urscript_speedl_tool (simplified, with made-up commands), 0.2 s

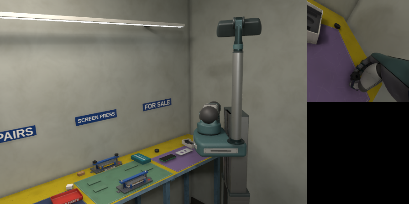R 533 855 2140, 1 100 1, 31 -1 95, 24, tips 15 25 124, 21 65 126, 4 64 125. Base. Camera 871, -1 19 98, 100 4 0

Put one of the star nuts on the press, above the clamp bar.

speedl(in_tool([0.000, 0.000, -0.018, 0.00, 0.00, 0.00]), a=5)
rq_move(230)
set_thumb([0.000, 0.006, -0.002])
set_index([0.000, 0.000, 0.000])
set_middle([0.000, -0.006, -0.003])
set_base([0.000, 0.000, 0.00])
